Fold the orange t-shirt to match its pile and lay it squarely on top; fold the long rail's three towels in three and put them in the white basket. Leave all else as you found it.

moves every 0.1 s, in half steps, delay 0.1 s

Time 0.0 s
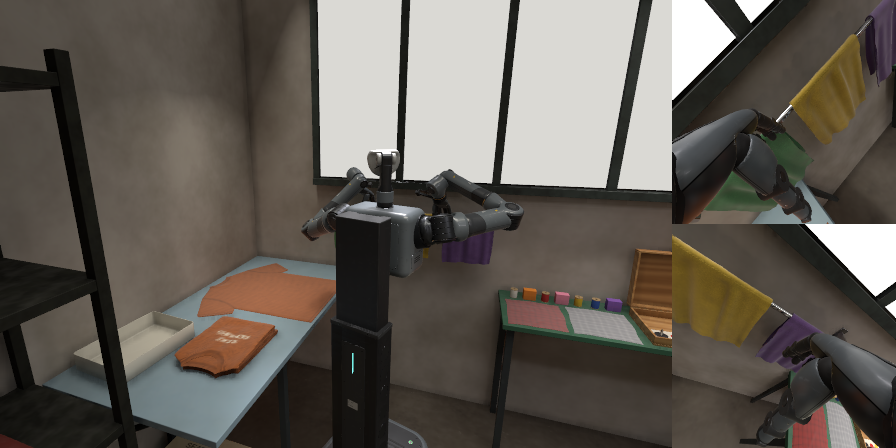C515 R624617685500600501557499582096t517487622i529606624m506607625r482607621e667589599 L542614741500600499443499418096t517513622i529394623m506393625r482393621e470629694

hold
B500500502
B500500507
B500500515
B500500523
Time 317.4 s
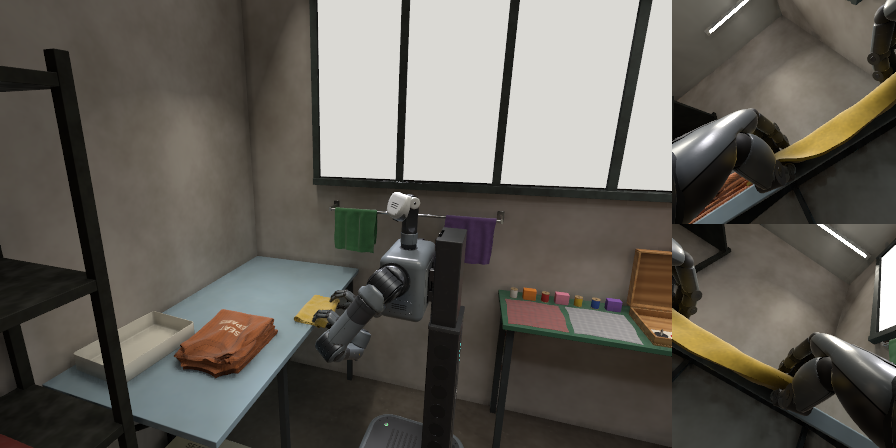C515 R495721683409537517465407513014t517531624i525561625m506562625r486562622e613678702 L479723638415537537535593488010t518464621i525439623m506436623r486438621e495694541

Rt500506499i499493499m500493499r501493499
Ri499493499 Li499508498m500505499
Ri499493499m500498499r501494500 Lt501489496i499509497r500502500
Rt500503499i500495499m500497498r501493499
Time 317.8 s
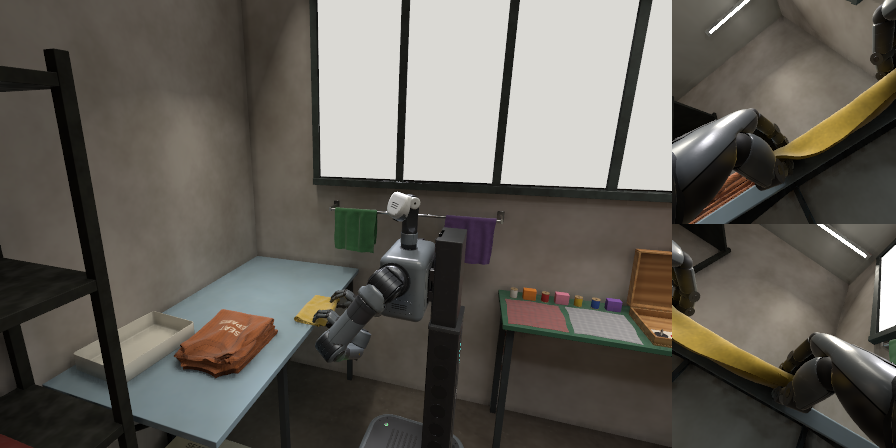C515 R495721683409537517465407513007t517533624i524557626m506558626r487556621e613677702 L479723638415537537535593488005t518461621i525440624m506438624r486441621e495694541

R501504502499500498500t501512497i499492497m500494498 Lt501488496i499510497m500506498r500503499
Rt502520494i499488495m500491497 Lr500503499
Rt503524491i499486494m500491496r500495498
Ri499485494m500491496r500495498 Lt501487495m500506498r500503500
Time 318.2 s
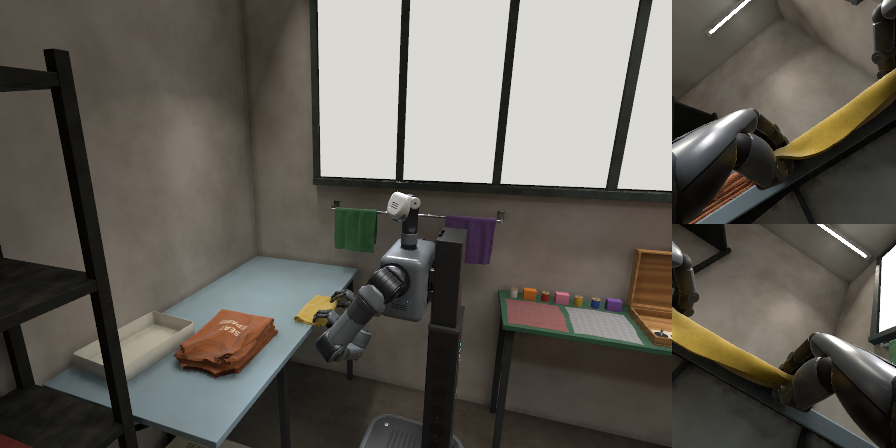C515 R495720683409537517465407513005t517535624i524555626m506557626r487553622e613677703 L479723637415537537535593488005t518461621i525440624m506438624r486441621e495694541

Rm500490496
hold
L498502501r500503499
R500502500 L498498501499500498500
R500500500499500498500 L499496498m500506498
R501496502 L499494498
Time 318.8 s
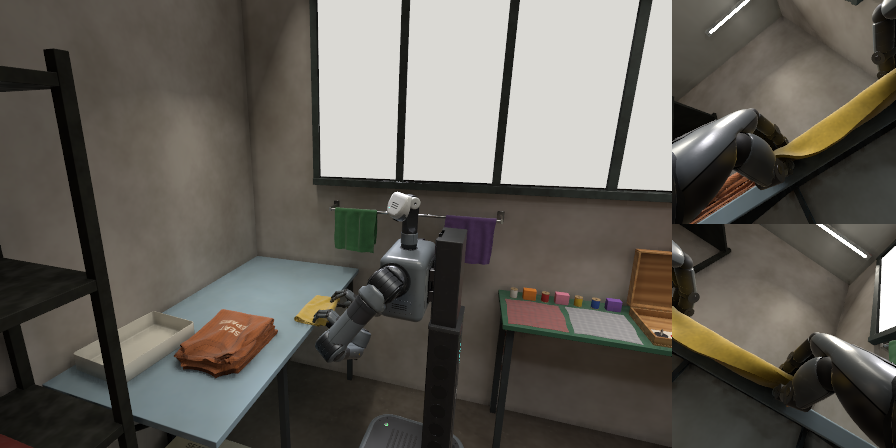C515 R495720683409537518465407513004t517536624i524555625m506557626r487551621e613677703 L479722638415537537535593488005t517461621i525441624m506439624r487443622e495693541

R500494500 L500492500i499510496m500506498
R500492500r500497499 L500490500
R500492500 L502490499
R502492499 L502492499i499510497
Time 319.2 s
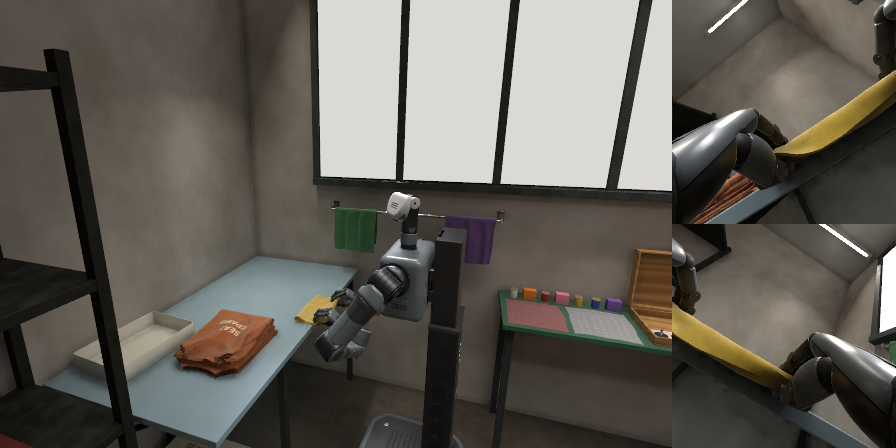C515 R495719683409537517464407513004t517535624i524555625m506556626r487549621e614676703 L479721637415538537536593487004t518461621i525441624m506440624r487444621e495693541

R502492499 L501492497
hold
L500498500t501486495i499511496m500506498r500501500
hold
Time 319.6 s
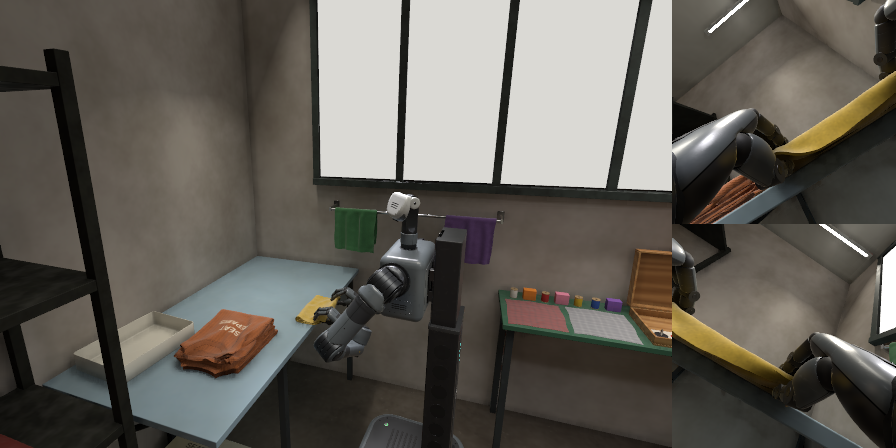C515 R496718682409538517464407513004t517535624i524555625m506556626r487548620e614675703 L480719637415538537536593488004t518461621i525441624m506440624r487445621e494693540

hold
hold
R498488501500500496500 L498488501499500498500
R494476502500500494500 L496476500498500494500r500501500
R491464504497500493500r500499499 L491466499497500493500
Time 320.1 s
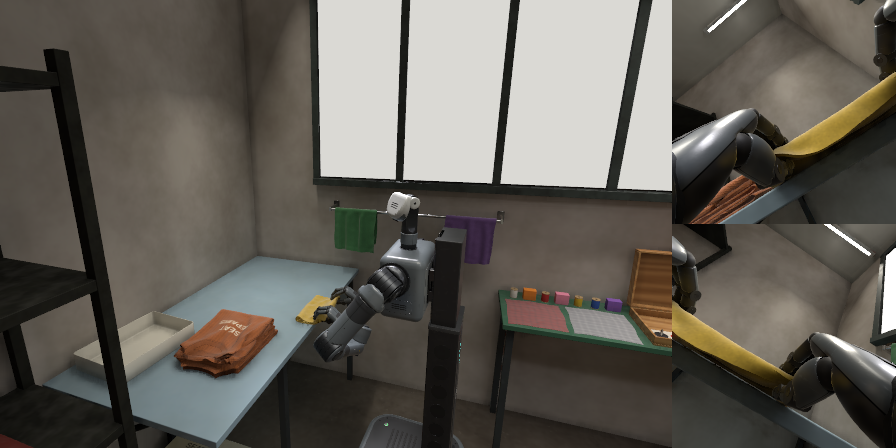C515 R495716683410539517462408513003t517535624i524555625m506556626r487548620e614674704 L479717638416539537537592487004t518461622i525441624m506440624r487446621e494692540

R488456502496500491500 L487456501496502491500e480480488
R484450502496500491500 L484450502496500491500m500506498e476476488
R482446503496500491500 L481446501496500491500e479476489
R479444502498500490500t502523491 L478446500496500491500
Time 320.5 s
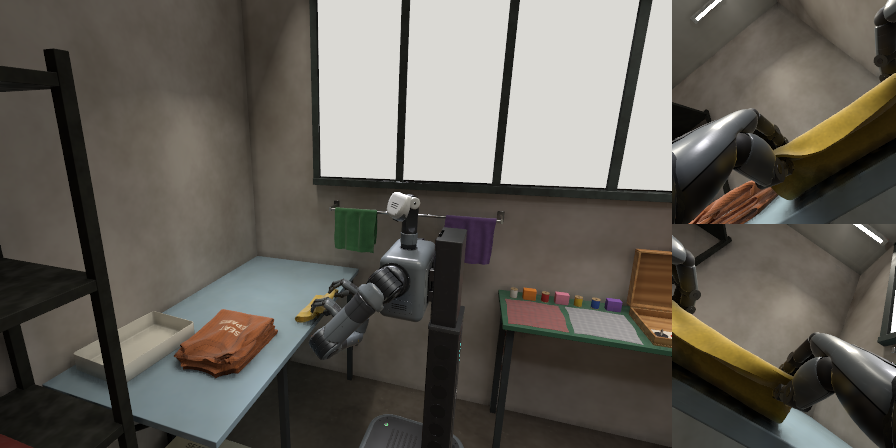C515 R492706683413546516456411515003t517535624i524554625m506556626r487547620e616668706 L476708638419546536543589484004t517461622i525441624m506441624r487446621e490688537

R478444500498502490500 L476444499496500491500t502485494i499511496
R475446497496502491500 L474446495496500489500
R474450493496500491500 L472448489496500491500
R470450488496500491500 L470450488496502491500e480468476
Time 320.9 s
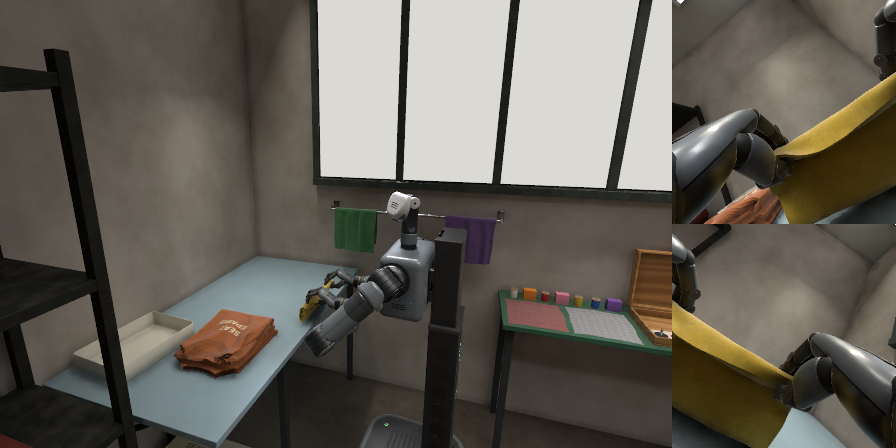C515 R487694682417553515449416518003t517535624i524554625m506556626r487547620e615664709 L471696637423554535551584482004t518461622i525441624m506441624r487446621e486683534

R469452486496502491500e476502509 L466452485496502491500i499511496e480464476
R468452484497502493500e469502510 L466452483497500493500e484466474
R468452482497502493500e466504511 L468452482499500492500
R469452482496502491500 L469454482498500490500
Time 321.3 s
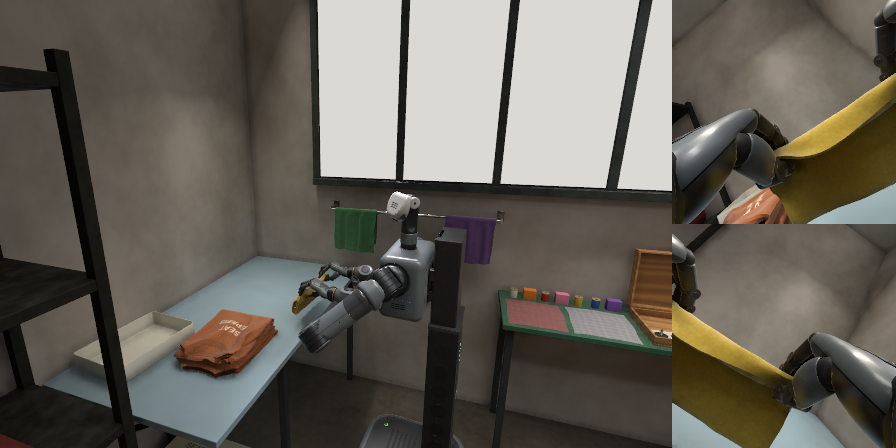C515 R480684679421559514444420520003t517535624i524554625m506556626r487547620e610664711 L464685634427560534556580479004t518462622i525442624m506441624r487446621e482676528

R471452481496502491500 L469454480496500491500i499511496
R471452481496502489500 L469452480496502489500
R473452480496502489500 L469450480496502489500
R474454478496502489500 L469452480496502489500e490456469
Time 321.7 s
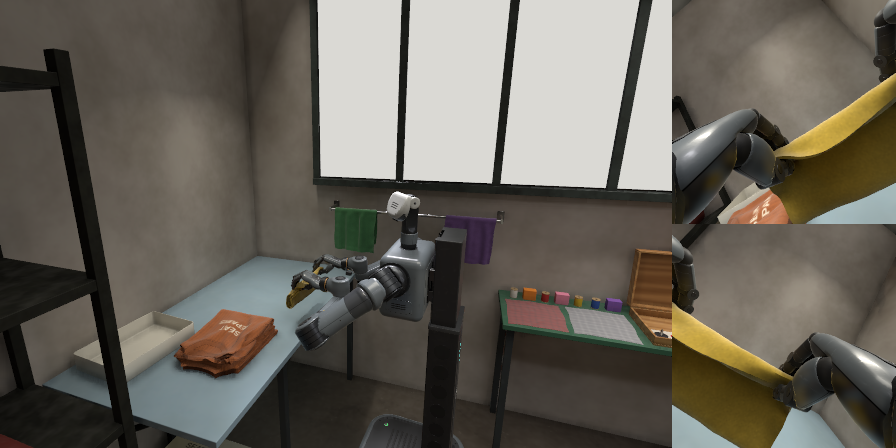C515 R473672674427567513437426524003t517535624i524554625m506556626r487547620e598664714 L456674629434567533563574476004t518462622i525442624m506441624r487446621e480667520

R474454478495504487500 L470454477496502489500m500506498
R477456479495504487500e435488508 L472456478496502489500t501484494
R481460477498502488500e441486508 L475460480496502489500
R485468482498502490500e452492503 L482470481496502491500i499511496r500501500
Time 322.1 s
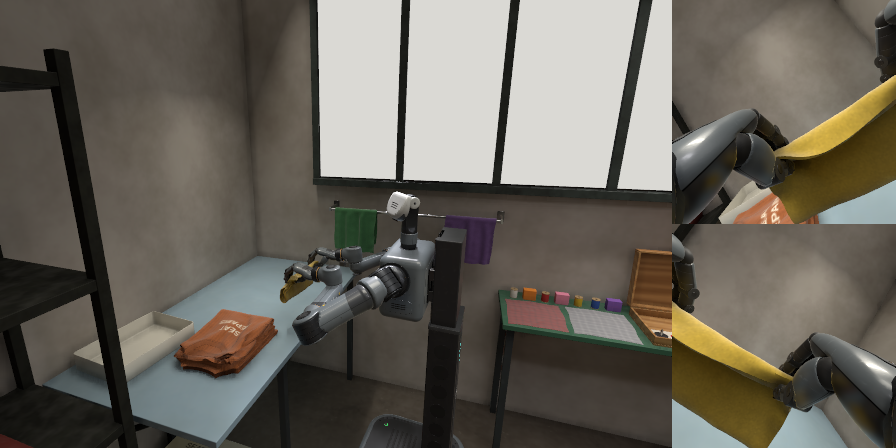C515 R469664670433573512432433528003t517535624i524554625m506556626r487547619e587663715 L451666626440573532568568473004t518462622i524442624m506442624r487446621e479660515

R489478487497502493500e467496502 L488478485497502493500
R495488493 L493486492
R499496498
hold
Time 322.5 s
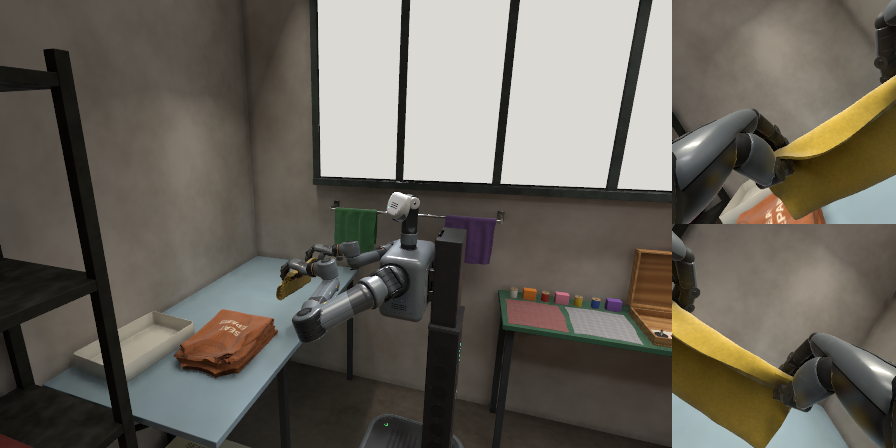C515 R467661667436576512429436529003t516535624i524554625m506556626r487547619e579662715 L448662623444577531571564470004t518462622i524442624m506442624r487447621e479655512

Lt502483494
hold
hold
hold
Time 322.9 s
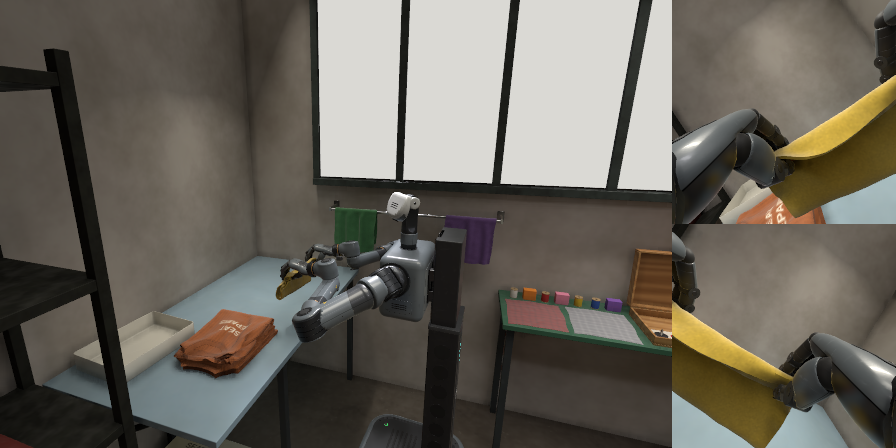C515 R467660667436576512429436529003t516535624i524554625m506556626r487547619e579662715 L448662623444576531571564471004t518462623i524442624m506442624r487447621e479655512

Lt501483493i499512496m500506497
hold
B500500504
B500500510
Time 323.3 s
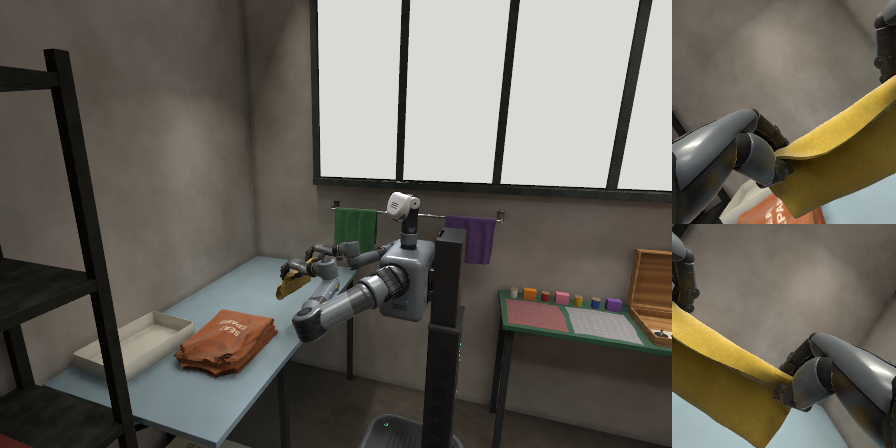C515 R467660667436576512429436529003t516535624i524554625m506556626r487547619e579662715 L448662623444576531571564471004t518462623i524442624m506442624r487447621e479655512

Lt502482493m500506498 B500500517
B500500524
R499500498 B500500531
Lr500501500 B500500538
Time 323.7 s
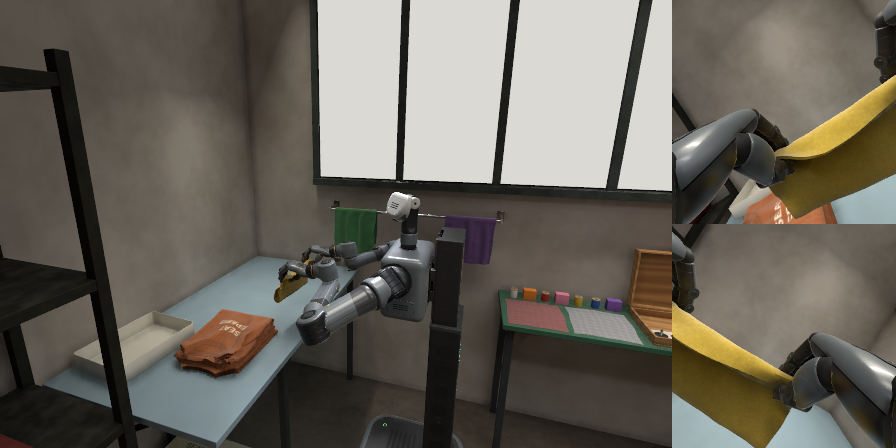C515 R462660661436576508427436525003t517535624i524554625m506556626r487547619e573662715 L446662615442576528572564475004t518462623i524442624m506442625r487447621e483655507

L499500496 B500500543
B500500548
B500500554
B500500559
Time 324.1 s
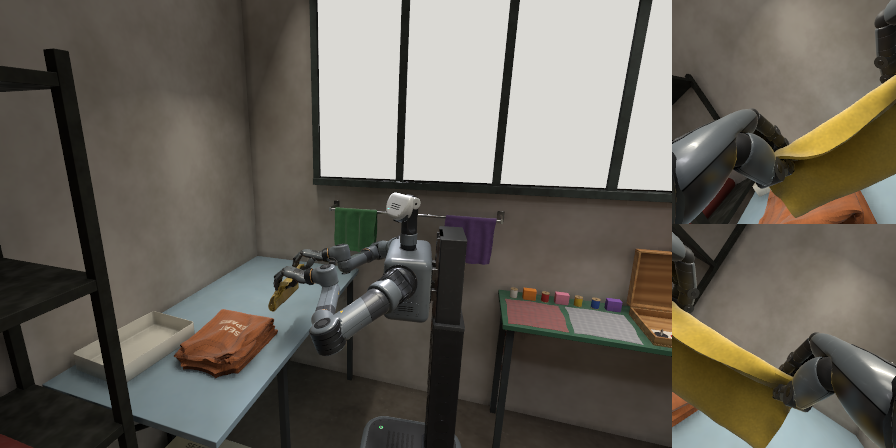C515 R453661643435576499425436515003t517535624i524554625m506555626r487547619e557662713 L444662596439576520575564485004t517462623i524443624m506442625r487448621e494655495

R499498498 L501500497 B500500563
B500500567
R502500499 B500500572
R502500499500498500500 B500500575
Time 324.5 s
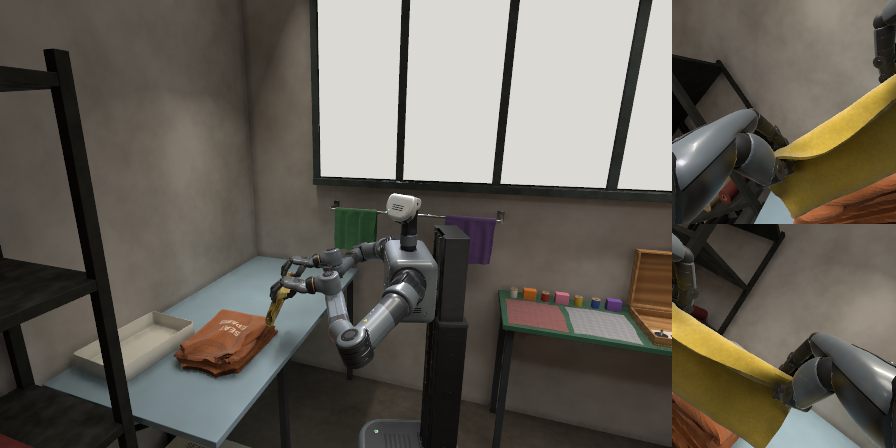C515 R445660616437576486423436500003t517535624i524554625m506555626r487547619e533662705 L445662568436576507577564500003t517462623i524443624m506442625r487448621e514655480

Lm500507497 B500500578
Ri499486494 L502498499 B500500581
Lt503482493 B500500582
B500500584
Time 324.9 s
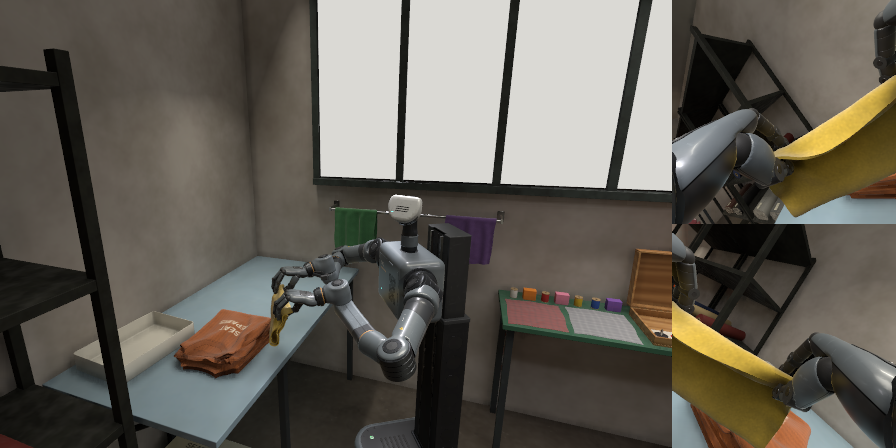C515 R442661583442576471426436481003t518535624i524554625m506555625r487547619e507662691 L454662536436577492575564518003t516462623i524443624m506442625r487448621e541655467

B500500584
B500500584
B500500584
B500500582
